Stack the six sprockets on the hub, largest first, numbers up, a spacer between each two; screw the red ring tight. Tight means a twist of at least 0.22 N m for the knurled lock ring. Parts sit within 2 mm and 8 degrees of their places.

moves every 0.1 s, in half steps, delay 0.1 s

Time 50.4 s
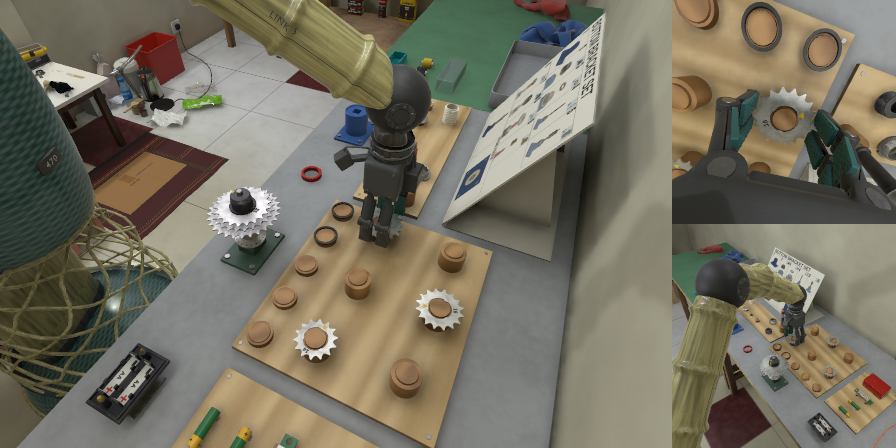C547 R518625370500600500542500591072e416504367

R496460500500490500500
R480430499500478500500
R459410497500464500500
R427414493500452500500
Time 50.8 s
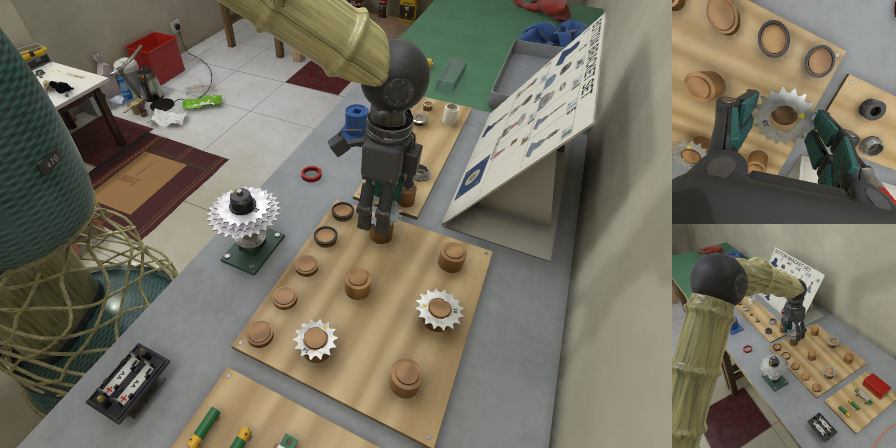C547 R515615369500600500531500595072e412499366

R400434488502444501500
R384452489502440501500
R378464488501438503500
R376470487499438502500
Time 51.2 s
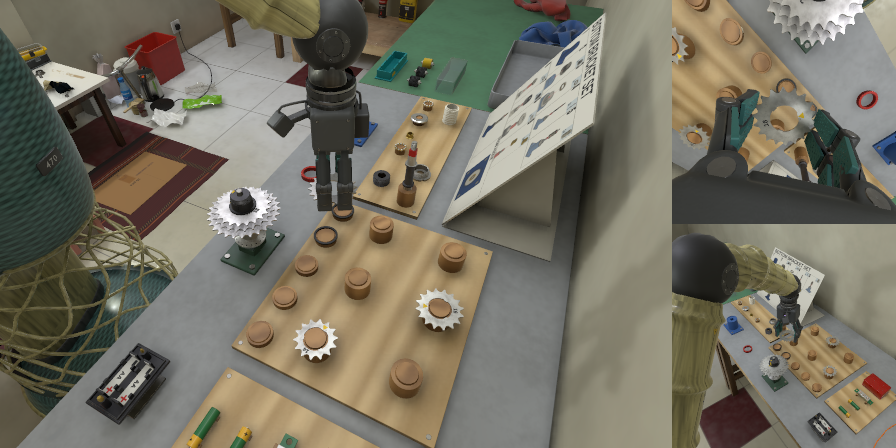C547 R493601367501600500489500599072e394483356

R378472488499442502500
R395478490501452503500
R414486491501464503500
R437496494501476503500
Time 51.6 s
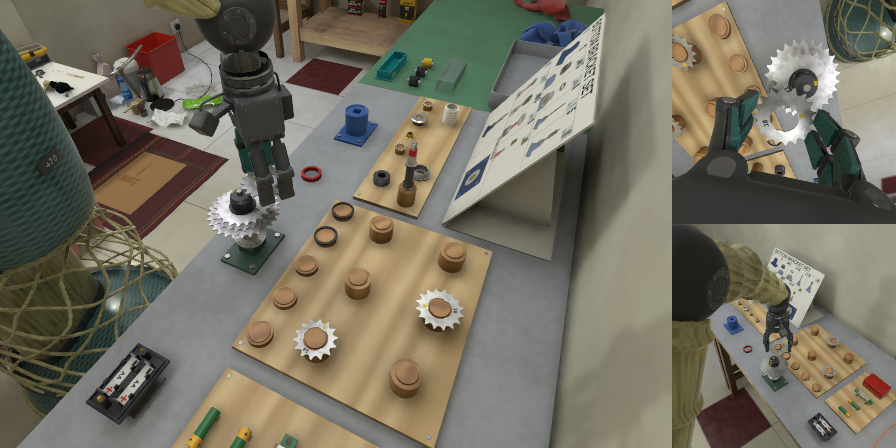C547 R467596364501600500449500586072e371470340

R455504495499486502500
R472510497499492502500
R487514500499494502500
R496512500
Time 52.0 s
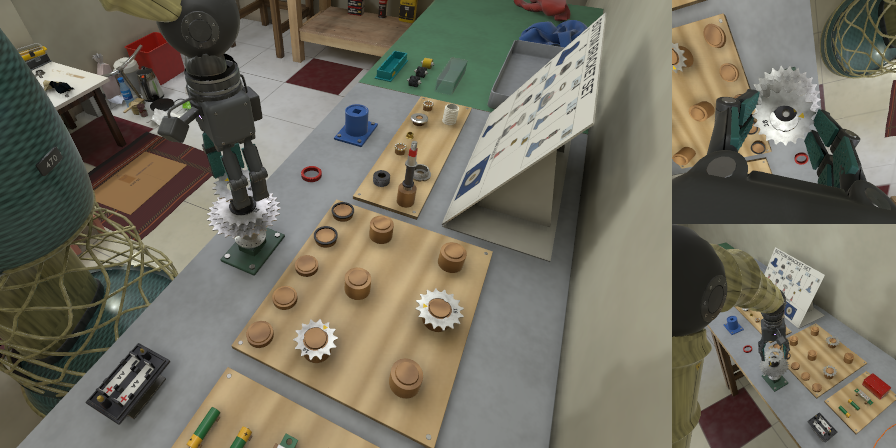C547 R461597364500600500443500582072e367469338

R500508500
R500504500
hold
hold
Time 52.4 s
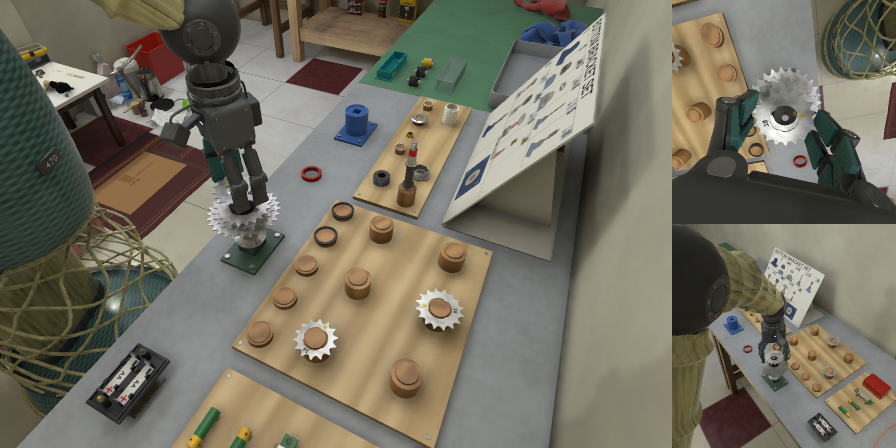C547 R460599364500600500442500582072e368469338

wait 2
R499502502
R500506504
R501514503
R499522502
R500526500
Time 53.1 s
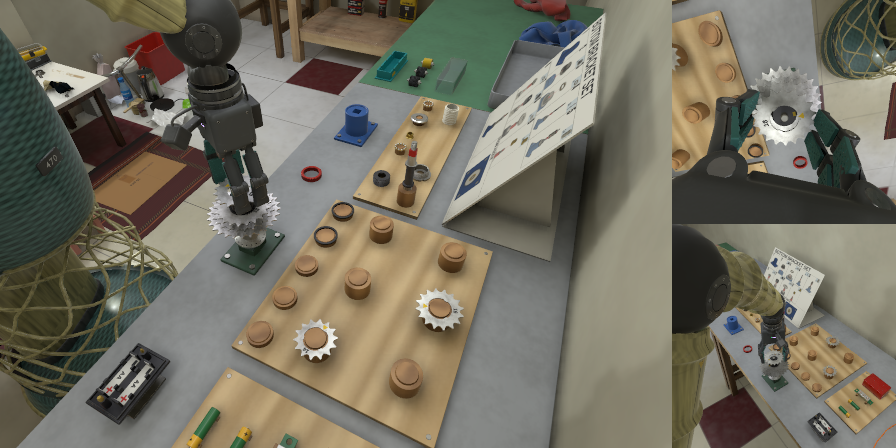C547 R460601364500600500442500582072e369470338

R500528500
R500524500
R500516500
R500508500
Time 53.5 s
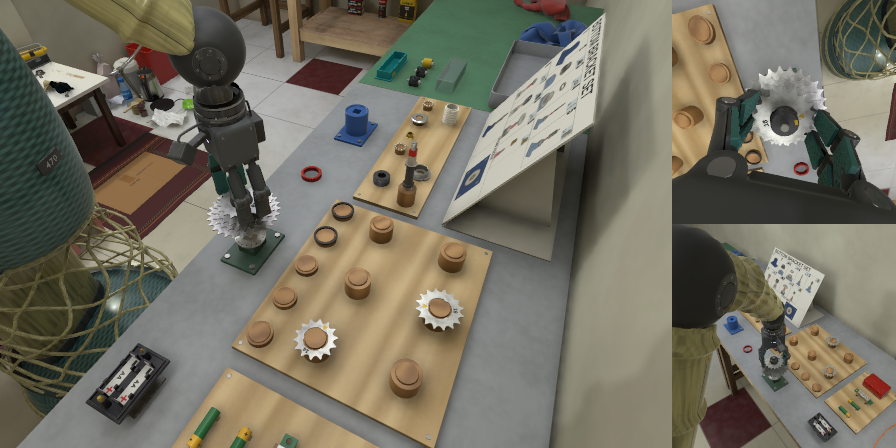C547 R461607364499600500442500582072e372471339

R499502502
hold
hold
R500500500
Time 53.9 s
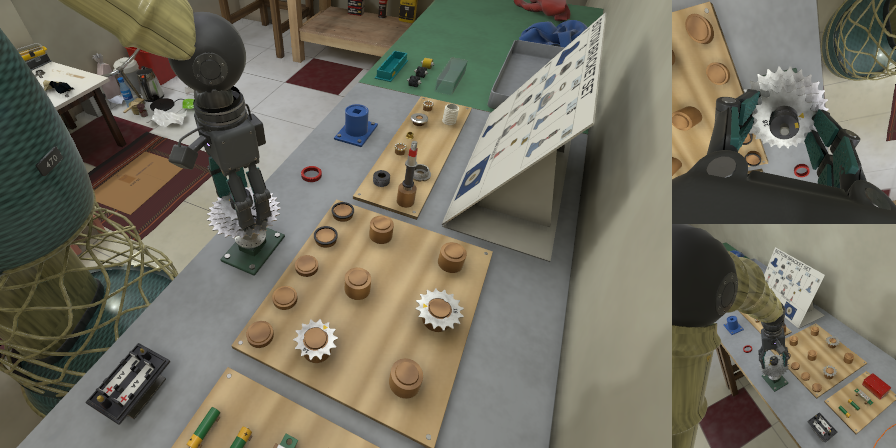C547 R460607364500600500442500582072e373471339

hold
R500500500500500500514
hold
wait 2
R500498500
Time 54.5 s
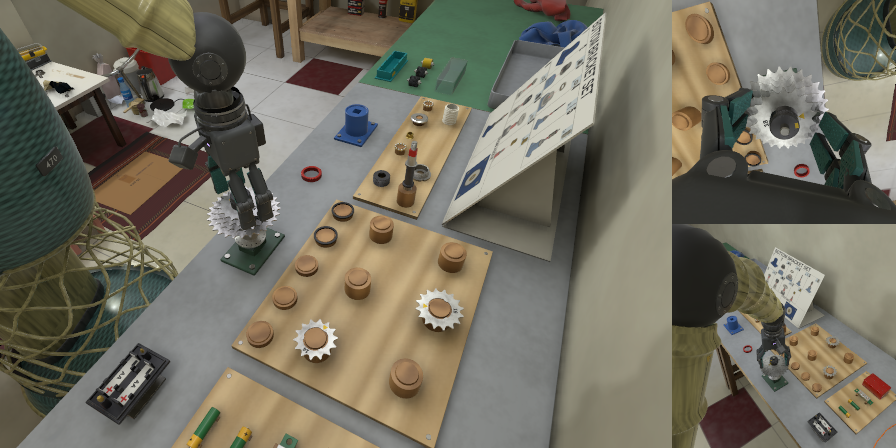C547 R460607364500600500442500582086e373472339

R500484500
R500466500
R506438501
R519422503
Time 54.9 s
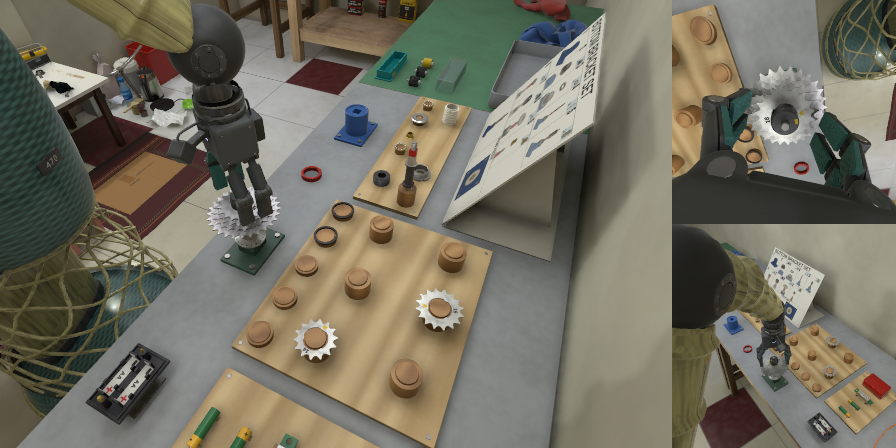C547 R461604364500600500442500582086e371471339

R551458506
R587510512502500501468
R602552513
R595568512
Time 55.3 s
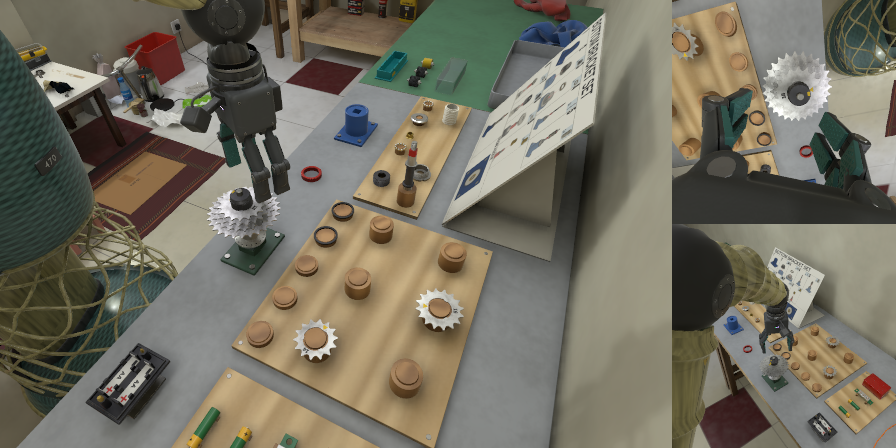C547 R474597365499600500442499582082e380475339

R579576512
R569580511
R548574507
R525558504
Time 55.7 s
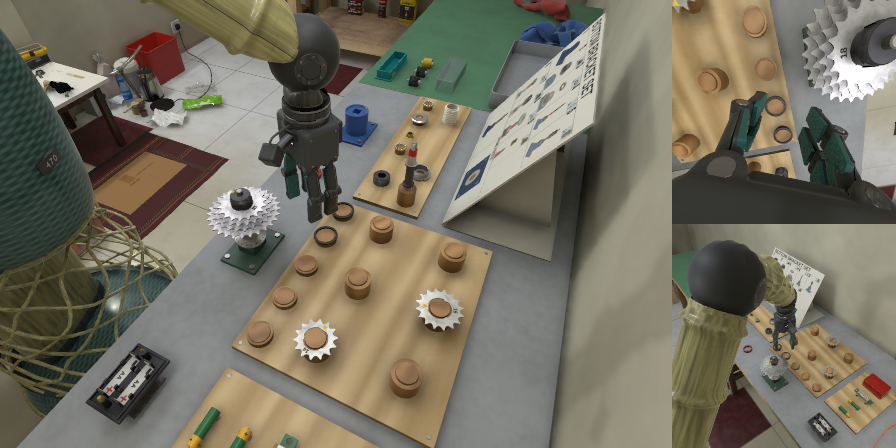C547 R489611367499600500442499582054e395484342

R506538501
R503526499
R500518500
R500512500
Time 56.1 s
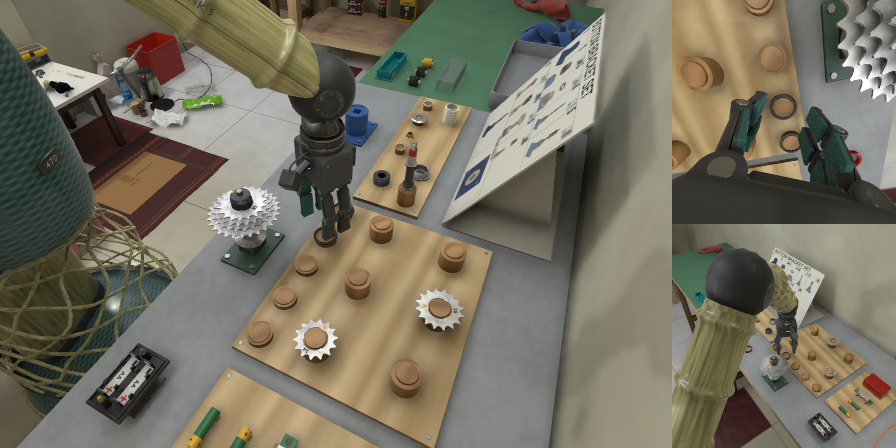C547 R493621368499600500442499582054e402489343

hold
hold
hold
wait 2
R499510502
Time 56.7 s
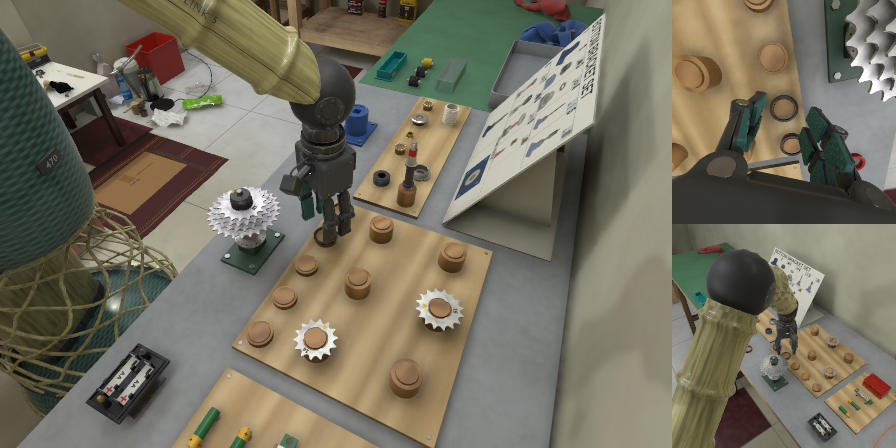C547 R493622368500600500442499582054e402490343

R499520502
R500528500
R500528500
R500520500
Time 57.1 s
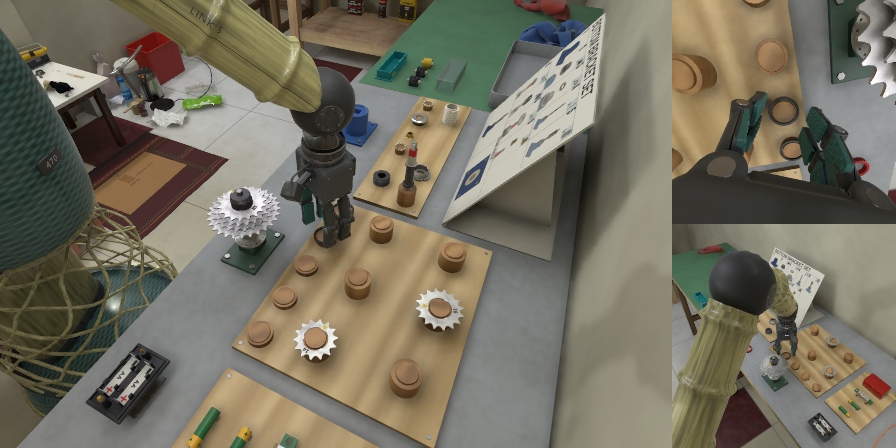C547 R493626368500600500442499582054e404491343

R500512500
hold
R499500502498500499474
hold
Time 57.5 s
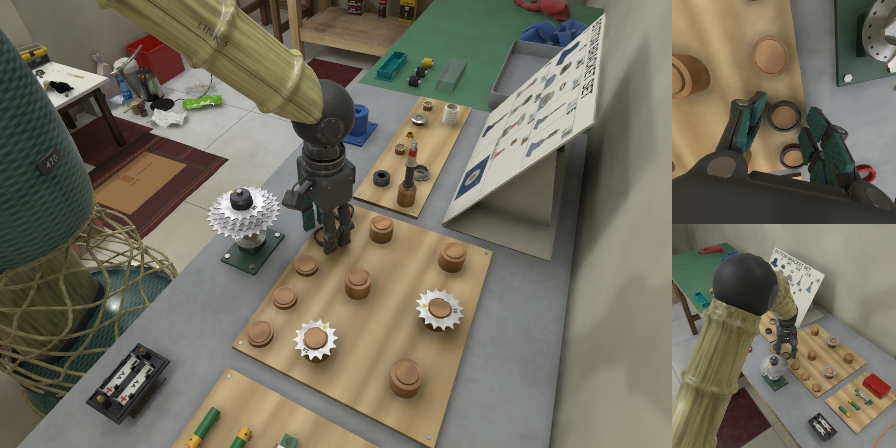C547 R493629367500600500442499582054e405492344

hold
hold
R499498497
R498482499
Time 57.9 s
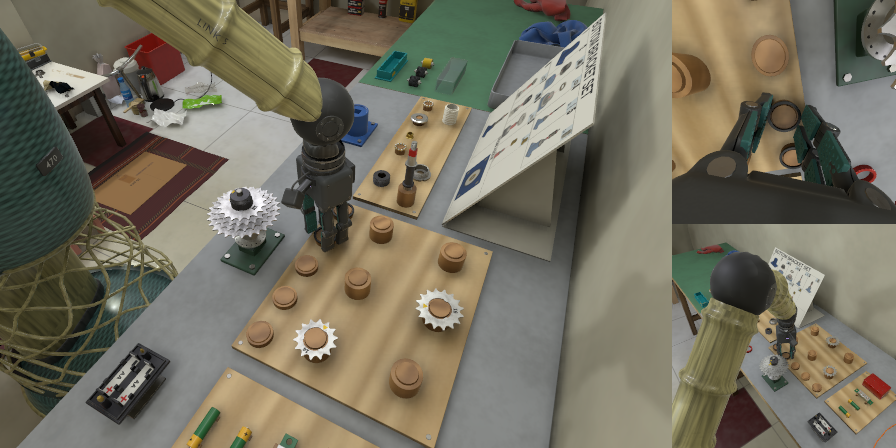C547 R493629368500600500442500582041e405492344

R497462501
R487430500
R472404497
R451394495
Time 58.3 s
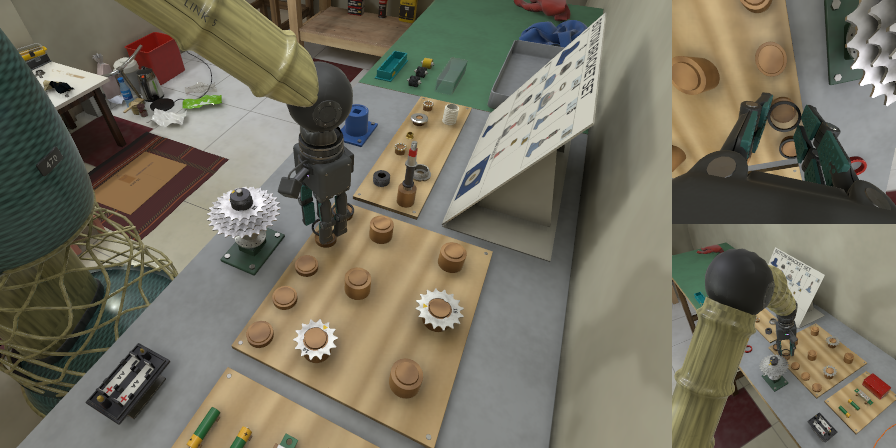C547 R492621367500600500442500582041e400488344

R432402492
R415414489501502503500
R406424489
R413444490
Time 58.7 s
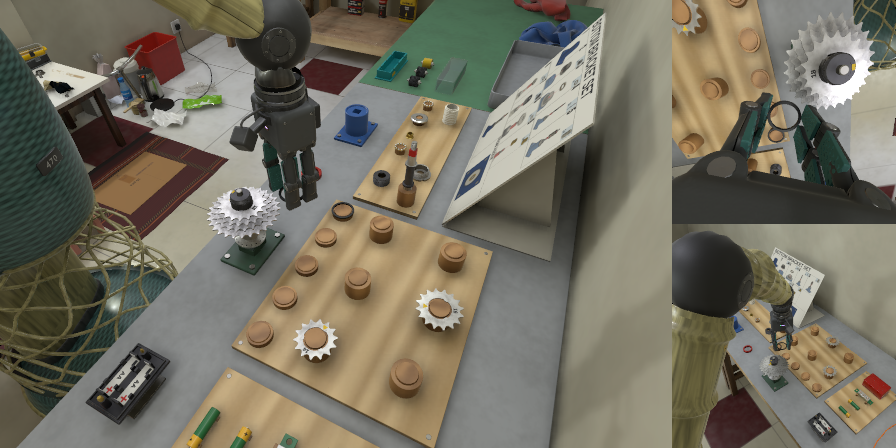C547 R475598366501600500443500582041e375472339

R425470492
R451500495
R471520496
R488526498
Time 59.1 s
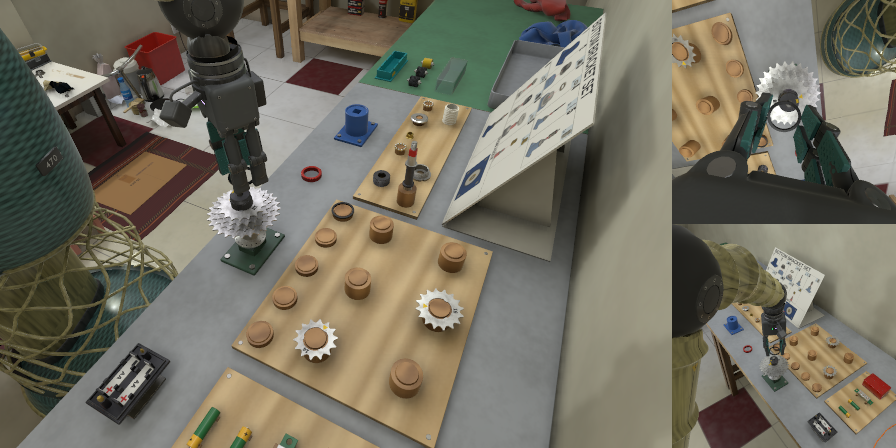C547 R461593364500600500443500582041e365468338

R496522500
R499514502
R500508500
R500504500
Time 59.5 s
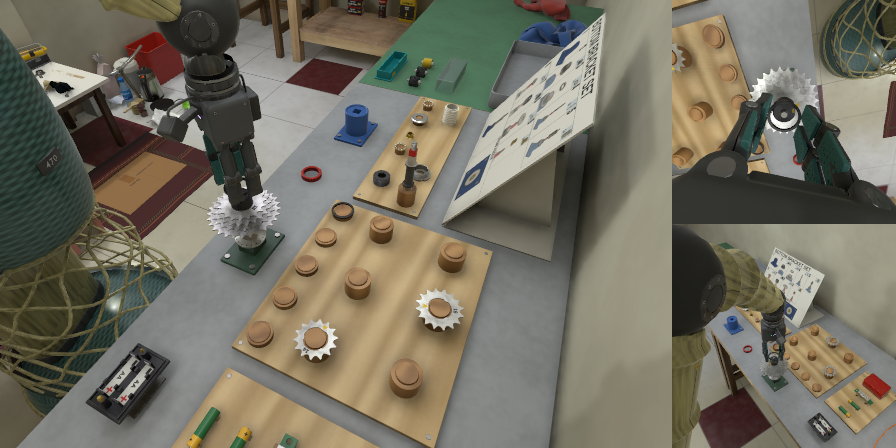C547 R460597364499600500443500582041e367469338

hold
hold
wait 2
R500502500
R499506502
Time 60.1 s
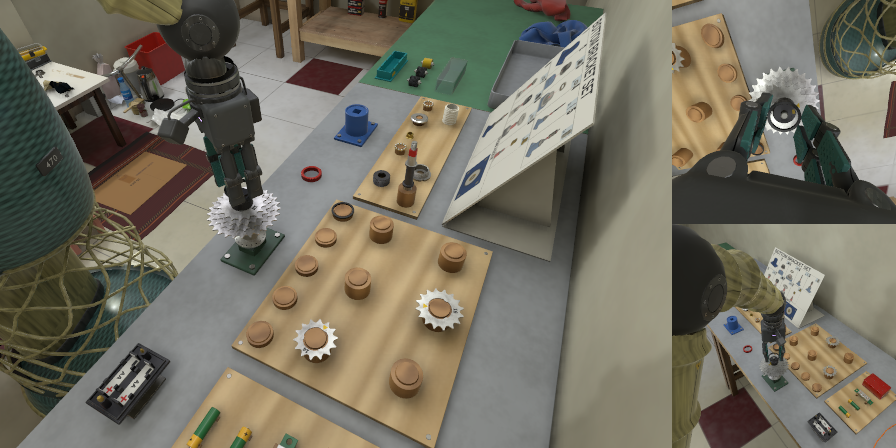C547 R460598364499600500443500582041e367469338

R499514502
R500520500
R500522500
R498524499
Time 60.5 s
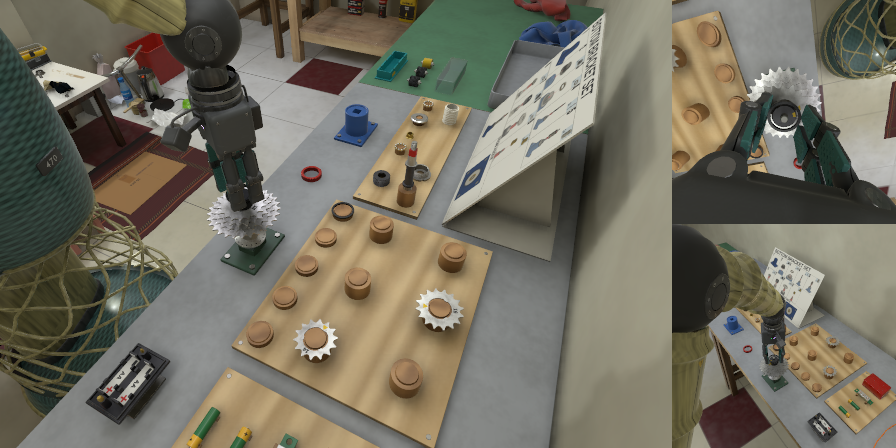C547 R460601364499600500443500582041e369470338

R497520501
R499516502
R500508500
hold
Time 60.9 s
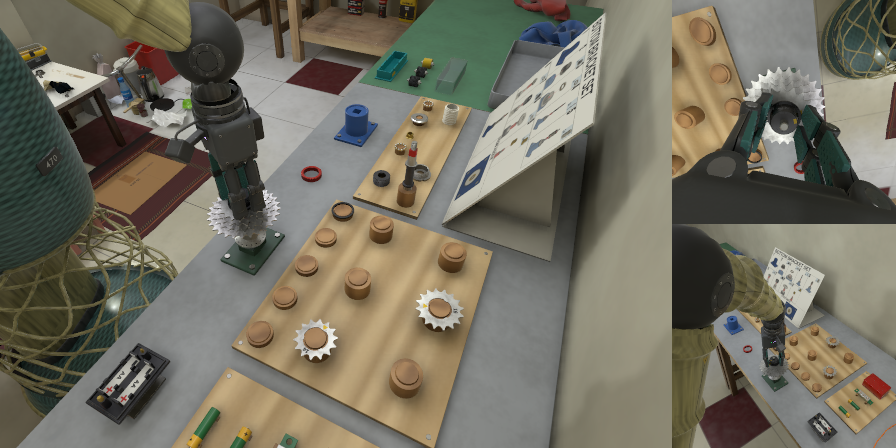C547 R460605364500600500443500582041e371471339

hold
R500500500500500500515
R500500500500500500513
hold
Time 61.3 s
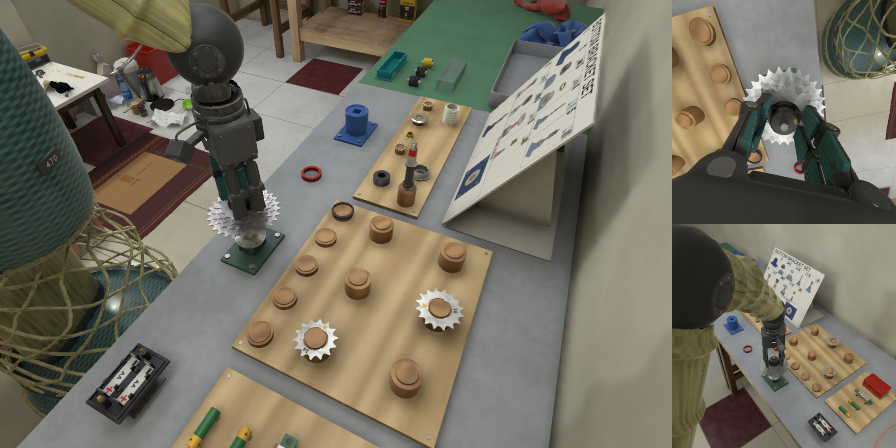C547 R460605364500600500443500582044e371471339

hold
R499496502
R499484502
R503466499
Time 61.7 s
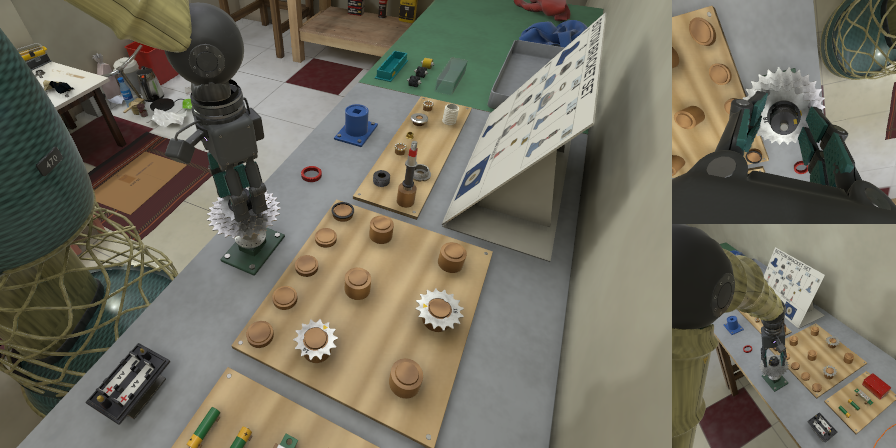C547 R460605364499600500443500582054e371471339

R514440494
R531426485500498500524
R563454470
R590496457
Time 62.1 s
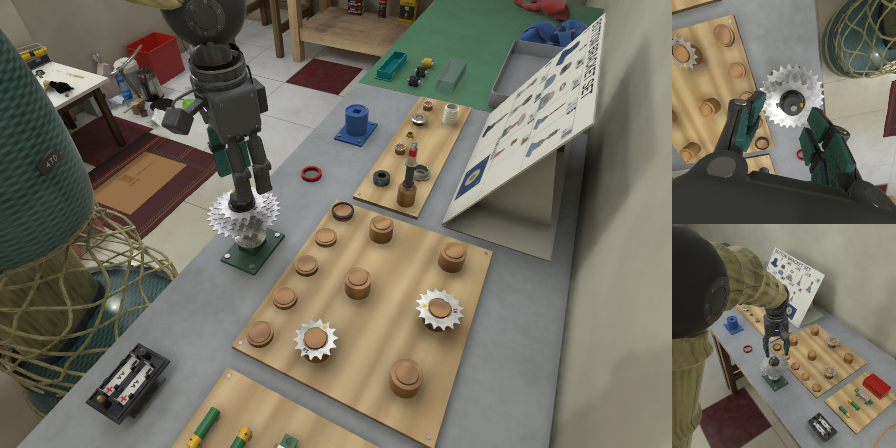C547 R467591360500600500442500582076e369470336

R607526450500498500500
R607536450
R602538452498498499500
R602538452498498499500
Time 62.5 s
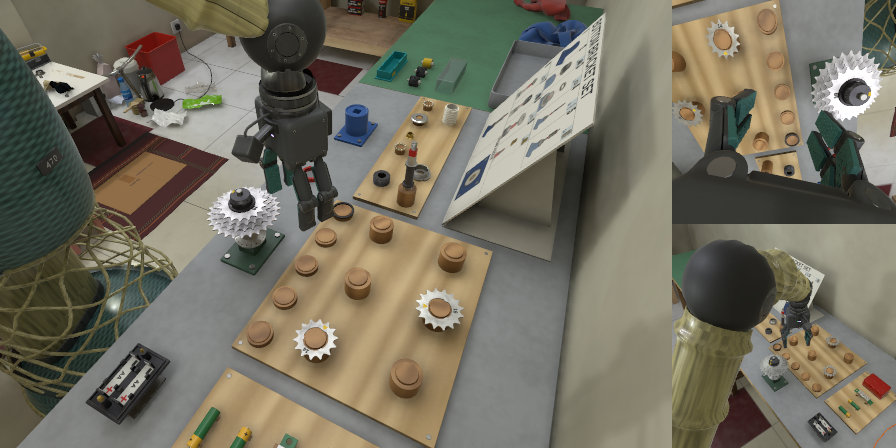C547 R487596351499600500441499581078e383478332

R602540452501496498500
R603540450
R604538448499498497500
R605540451498498499500
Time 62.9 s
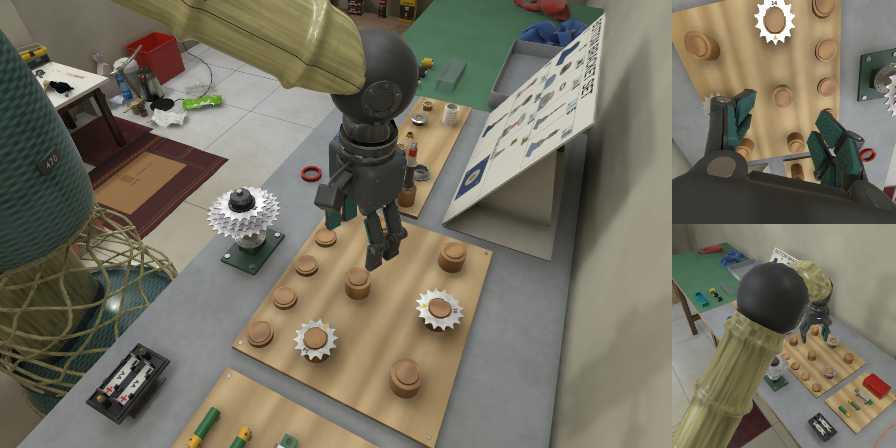C547 R512605339499600501439499580078e405495326

R601542454498498499500
R594542454499498497500
R575540465
R553536476
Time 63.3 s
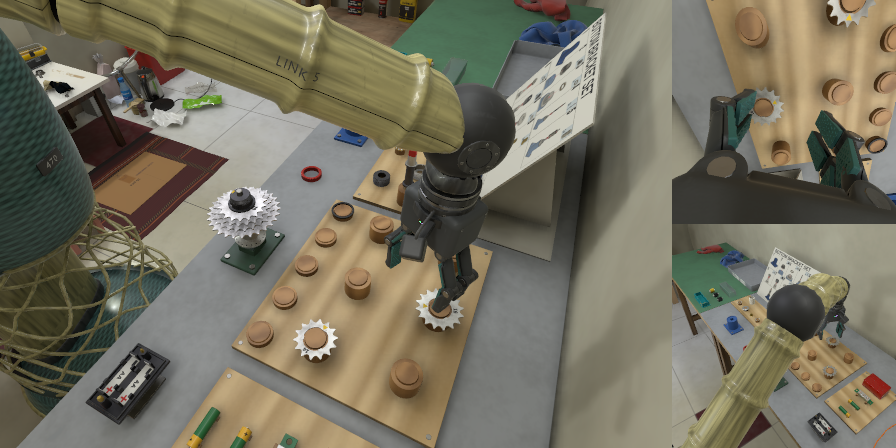C547 R531613329499600501438499579078e420512324

R530530486
R512524495
R504516500
R502510501
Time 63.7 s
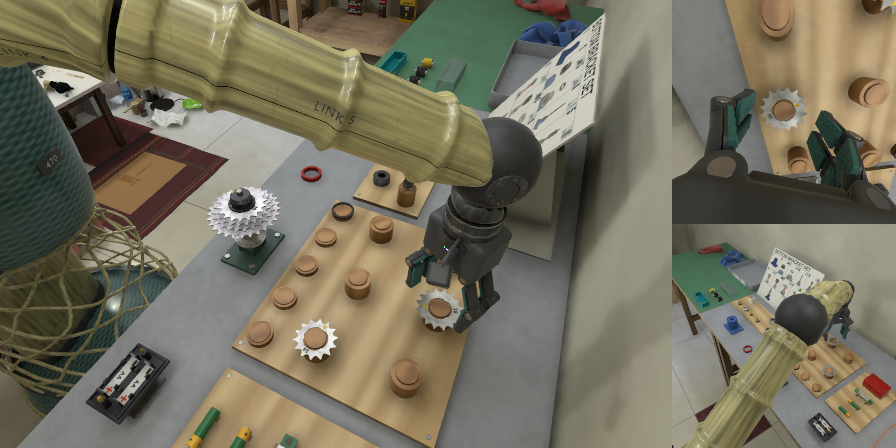C547 R535619327499600500438499579078e424517324

hold
hold
hold
R499500502
hold
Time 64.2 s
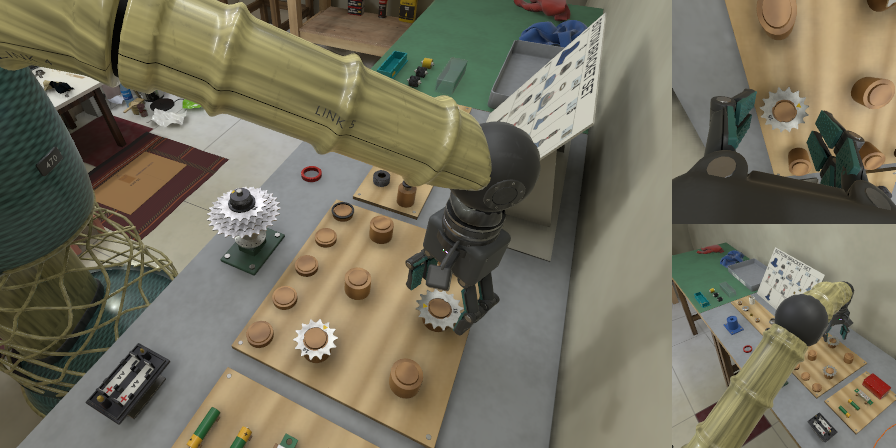C547 R536619327500600500438500579078e424518324

hold
hold
R499514502
R499528502
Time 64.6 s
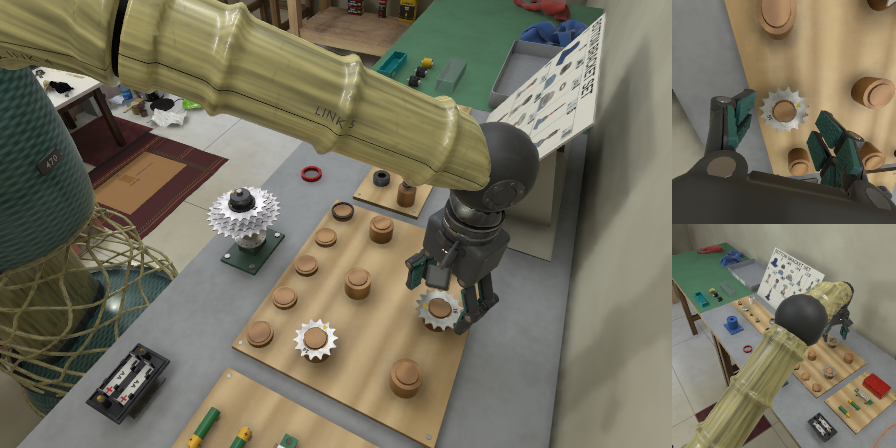C547 R536620327500600500438500579078e424517324

R500528500
R500518500
R497508501
R497502501500498500474
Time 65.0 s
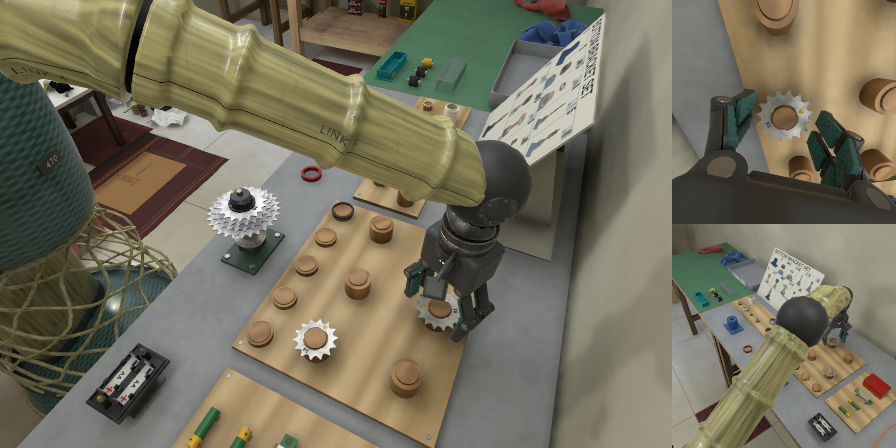C547 R535625327500600500438500579078e425520324

R500500500
R500500500500500500500
hold
R499498502
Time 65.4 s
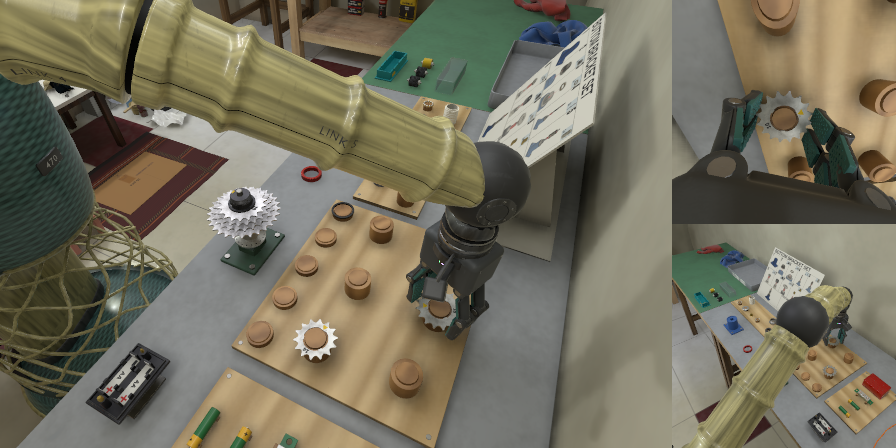C547 R535625327500600500438500578064e425520323

R496484503
R485468508500502500500
R455452521500504500500
R427446536500506500500
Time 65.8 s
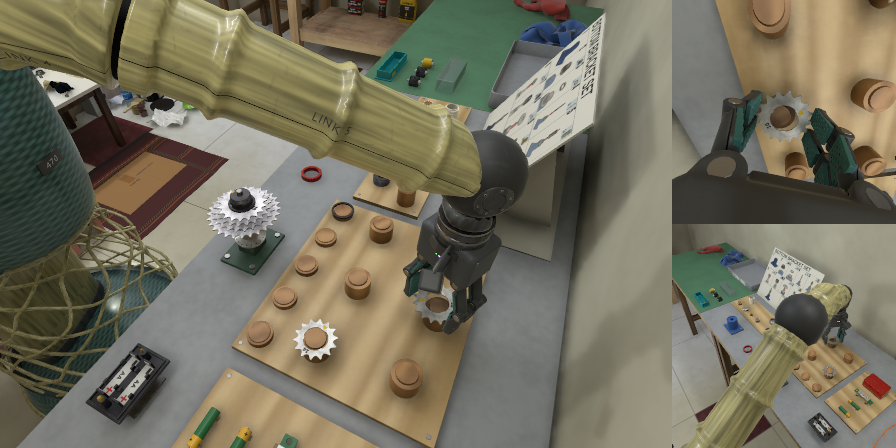C547 R533621328500600500439500579064e424517324

R408444546500508500500
R400450549499510502500e425416515
R397454550501510503500e424420516
R396454552501510503500e421424522
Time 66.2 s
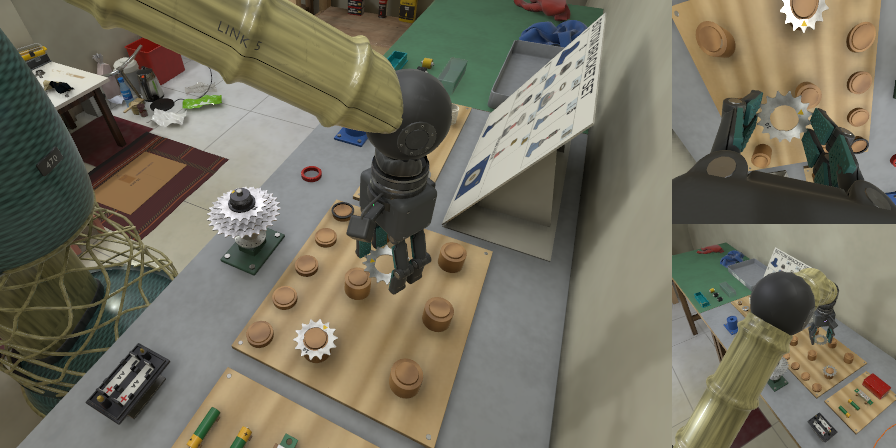C547 R510609339501600500445500583064e405494328

R396452552501512503500
R396454552501512503500
R396454552501512503500
R394454551499510502500
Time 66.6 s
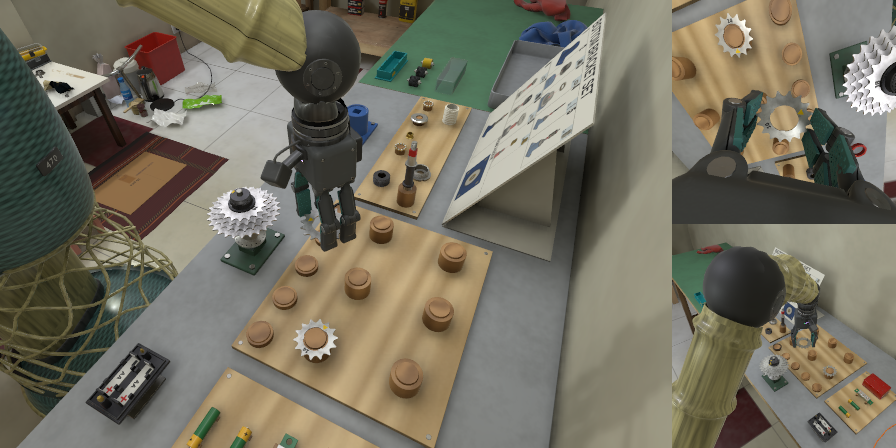C547 R491600349501600500451500587064e391483332

R396456552499510502500
R401462547501510503500
R413480540501508503500
R430498534501506503500
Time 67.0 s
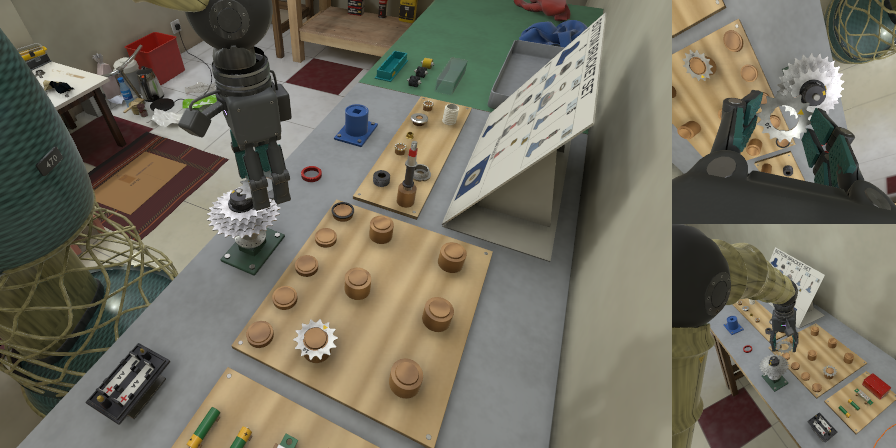C547 R469592359501600500458501591064e371471340

R456516524
R477526513
R491526504502502501500
R497520501
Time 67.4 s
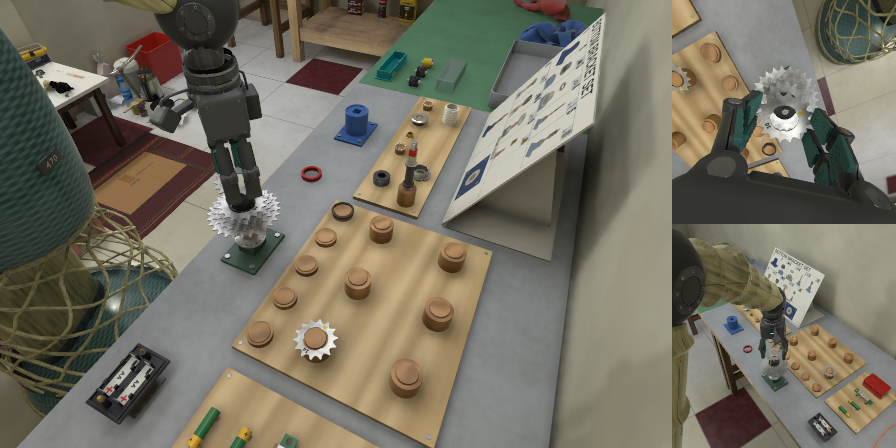C547 R460596364500600500460500592064e365468343

R499514502
R500510500
hold
R500500500
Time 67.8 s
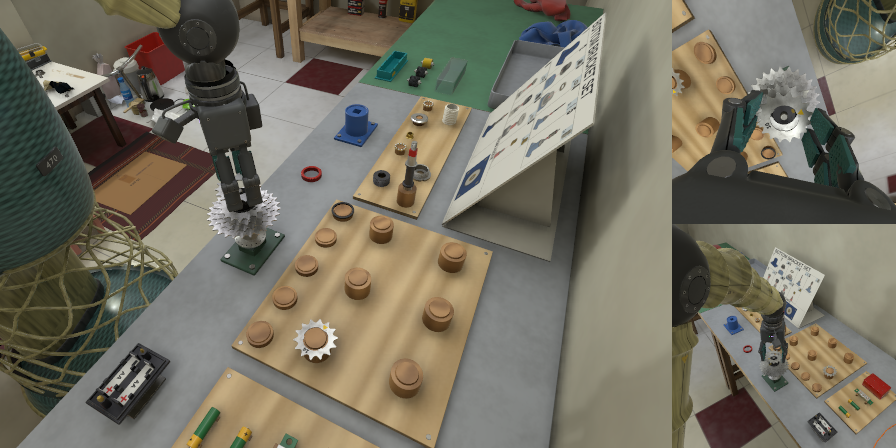C547 R460599364500600500461500592064e367469343

hold
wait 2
R500502500
R500504500500498500500
R499512502
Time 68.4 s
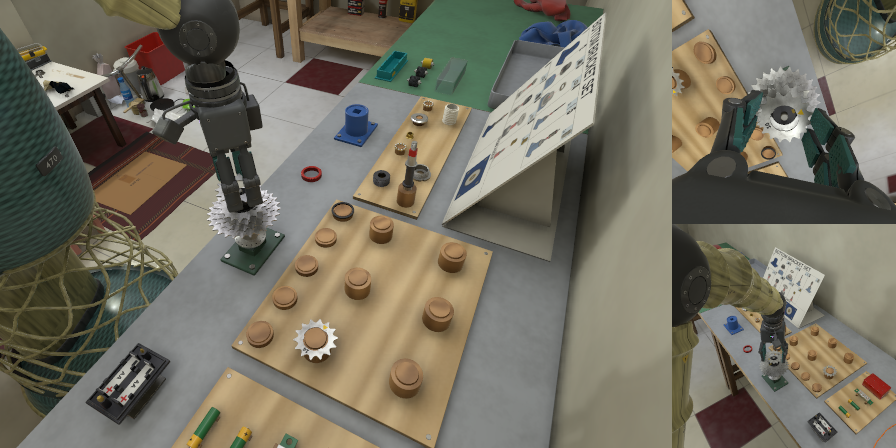C547 R460599364500600500460500592064e367469343

R499518502
R500522500
R500522500
R500520500
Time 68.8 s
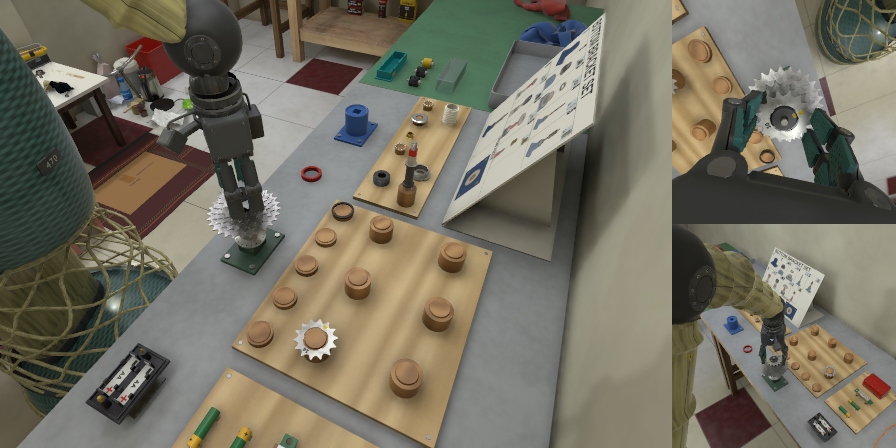C547 R460603364500600500460500592064e369469343

R500516500
hold
hold
hold
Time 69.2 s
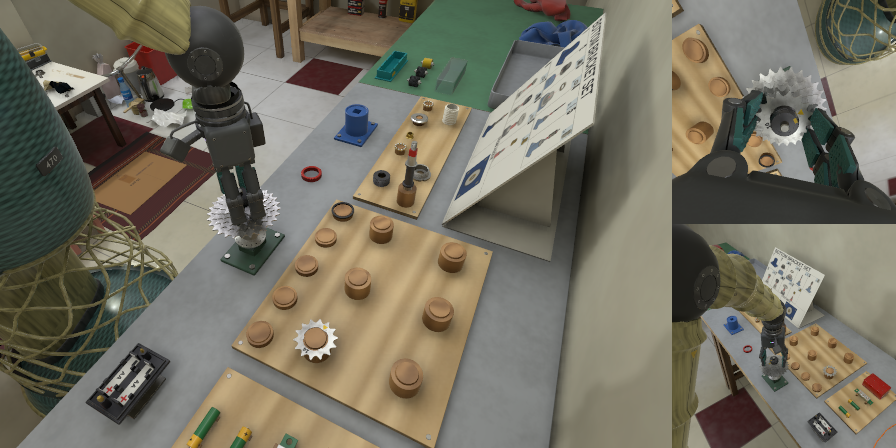C547 R460606364500600500460500592064e371470344

R499502502500500500514
hold
hold
hold
R500490500
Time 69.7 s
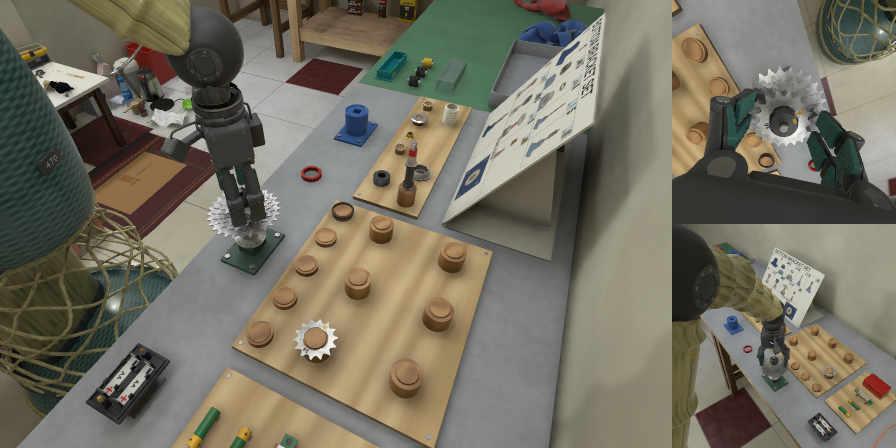C547 R460606364500600500460500592078e371470344

R500474500
R511462506
R530458516500498500500
R558480528499494502476
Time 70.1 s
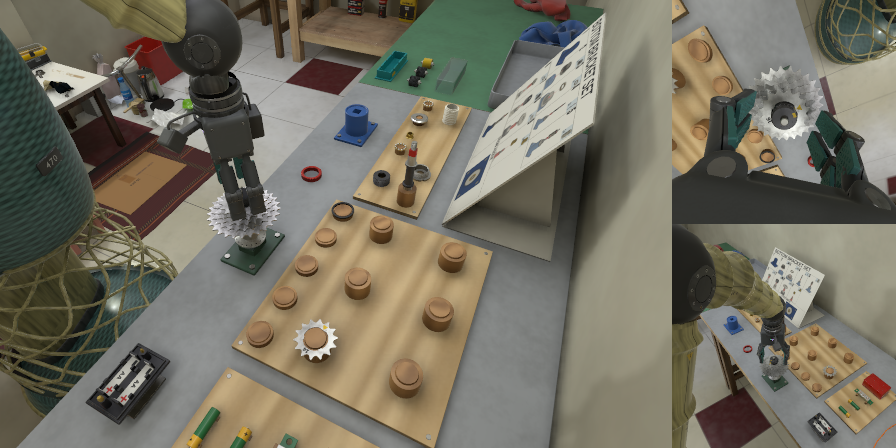C547 R461601364500600500460500592078e369469344

R581518540499492502500
R593546547500490500500
R595554547501490498500
R591556546501490498500
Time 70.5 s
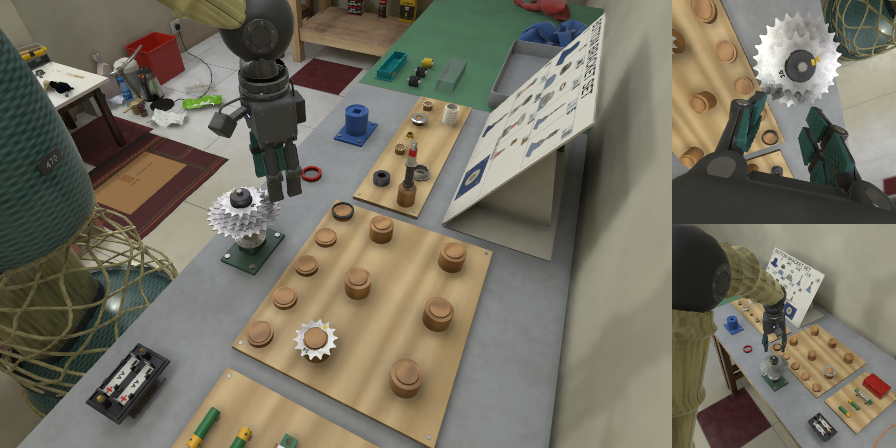C547 R477603372499600500455500589054e382476348

R588558544501490498500
R575556537501490498500
R553546528
R532536517499496497500
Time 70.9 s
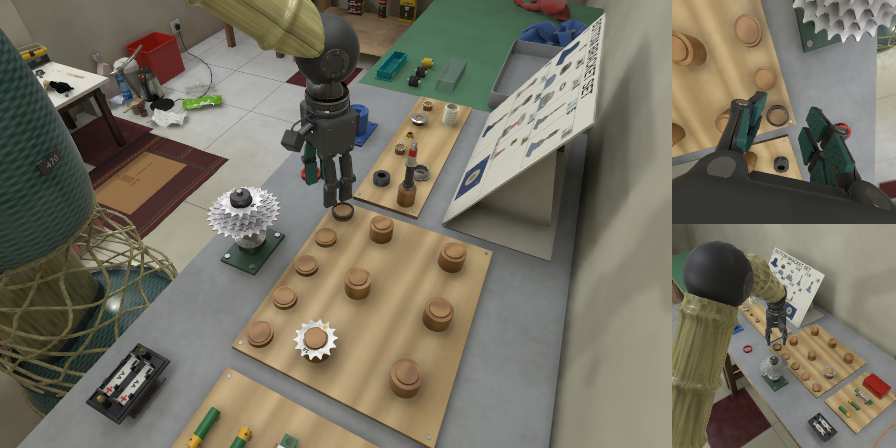C547 R497616382499600500448499585054e404491354

R516528508
R507520504
R502512501
R500506500
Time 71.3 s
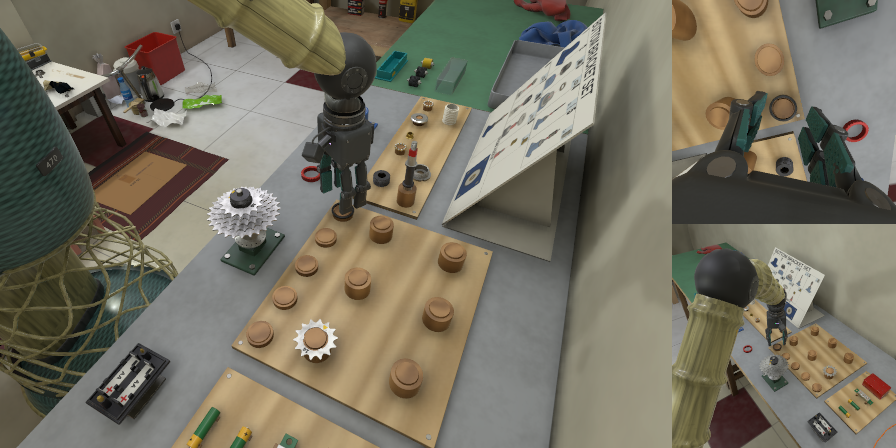C547 R500621383499600500447500585054e407494355

hold
hold
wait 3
R500510500
R500520500
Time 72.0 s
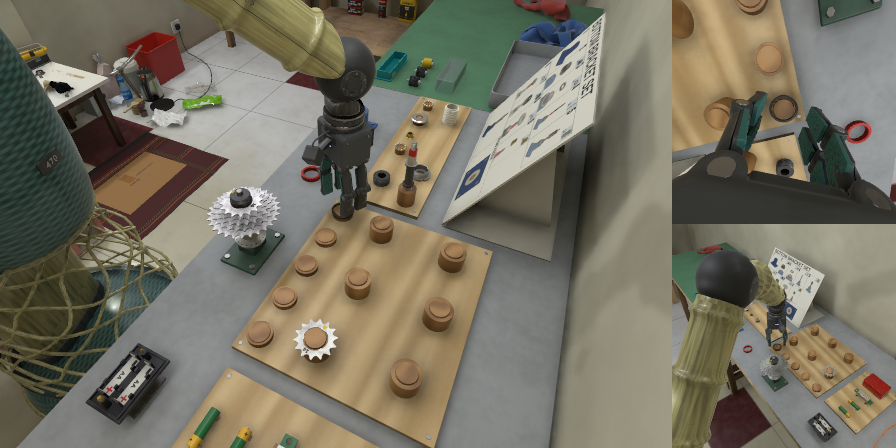C547 R500622383500600500447500585054e408494355

R500528500
R500528500
R500520500
R500512500
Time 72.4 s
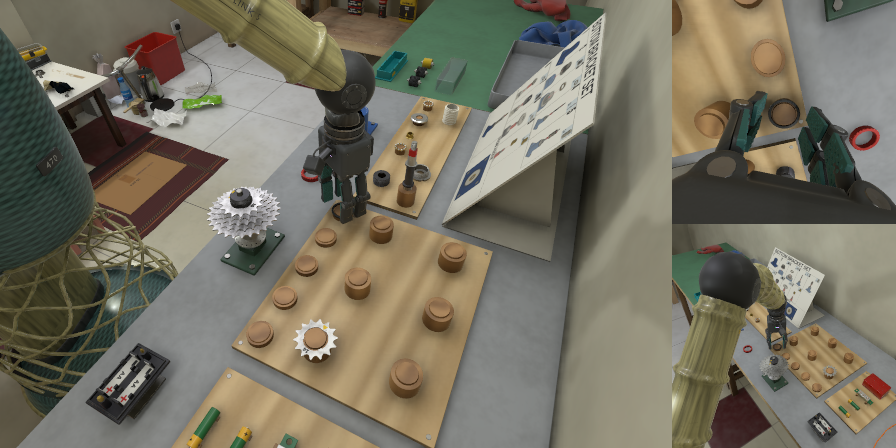C547 R500628383500600500447500585054e410496356

hold
R500500500500500500474
hold
hold
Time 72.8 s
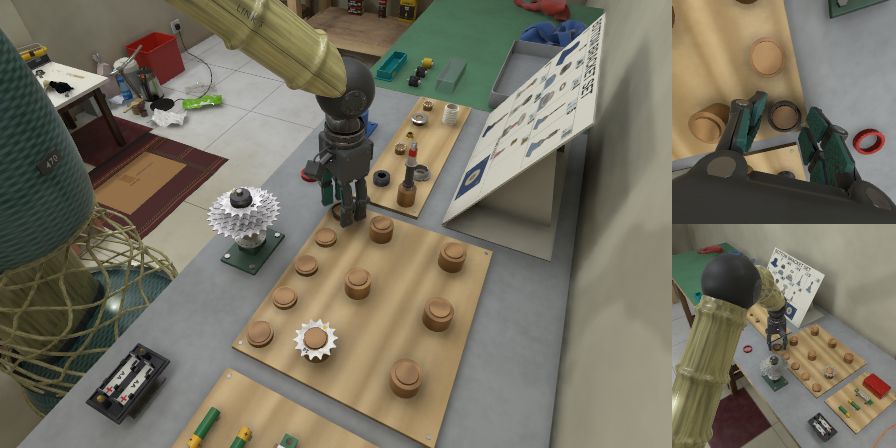C547 R501629383500600500447500585049e410497356

R499500502
R499498502
R498486499
R496466498
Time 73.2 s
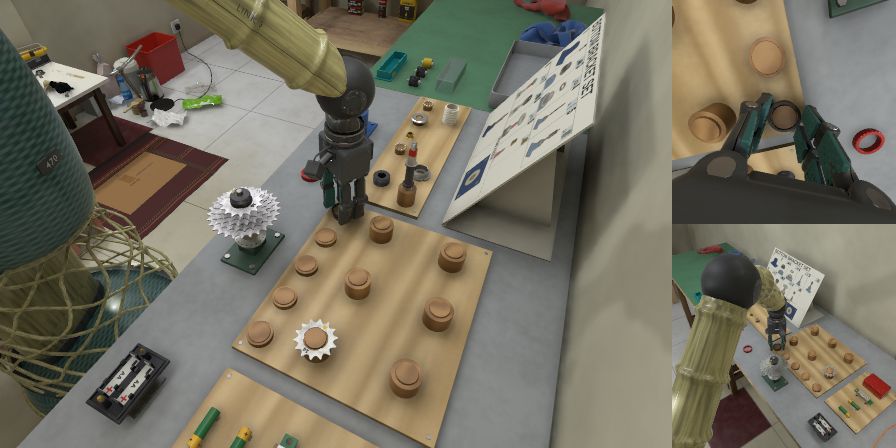C547 R500629383500600500447500585041e410497356

R489438494500504500500
R476416490500508500500
R453410478500510500500
R434420467500512500500
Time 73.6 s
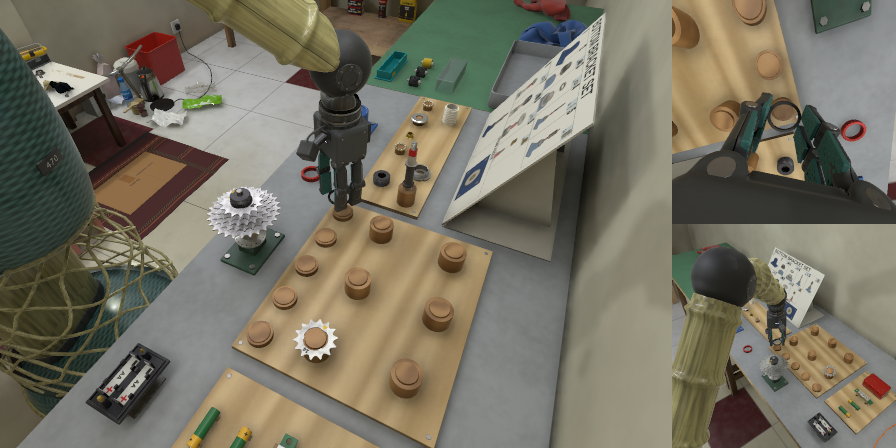C547 R497614382500600500450500586041e399487354

R418434459501514503500
R408448456501514503500
R408456456499514502500
R411460458499512502500
